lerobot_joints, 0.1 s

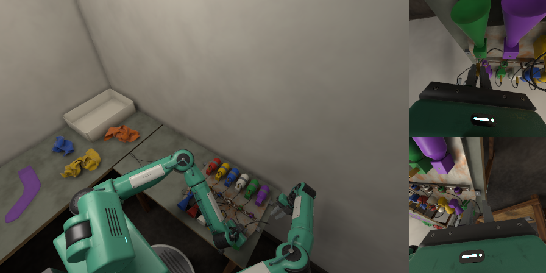R joints 96 28 -124 48 -45 97 -1, 682 -310 105, -48 21 -85, 15 -94 -31, 22. L joints 96 -16 -115 93 47 -75 113, 524 -230 84, 69 -15 -71, 20 98 0, 10. Torso joints 624. Base. Camera 154 -285 1145, 48 44 -76, 69 -73 1
{"right_j1.pos": 96.1, "right_j2.pos": 27.8, "right_j3.pos": -124.0, "right_j4.pos": 48.3, "right_j5.pos": -45.4, "right_j6.pos": 96.6, "right_j7.pos": -1.0, "right_grip.pos": 20, "left_j1.pos": 95.6, "left_j2.pos": -15.5, "left_j3.pos": -115.0, "left_j4.pos": 93.2, "left_j5.pos": 47.3, "left_j6.pos": -74.6, "left_j7.pos": 112.8, "left_grip.pos": 9, "t1.pos": 624.0, "forward.pos": 0.0, "left.pos": 0.0, "turn_left.pos": 0.0}

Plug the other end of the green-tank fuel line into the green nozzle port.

{"right_j1.pos": 96.1, "right_j2.pos": 27.8, "right_j3.pos": -124.0, "right_j4.pos": 48.2, "right_j5.pos": -45.3, "right_j6.pos": 96.6, "right_j7.pos": -1.0, "right_grip.pos": 20, "left_j1.pos": 95.6, "left_j2.pos": -15.5, "left_j3.pos": -115.0, "left_j4.pos": 93.1, "left_j5.pos": 47.4, "left_j6.pos": -74.6, "left_j7.pos": 112.7, "left_grip.pos": 0, "t1.pos": 623.9, "forward.pos": 0.0, "left.pos": 0.0, "turn_left.pos": 0.0}
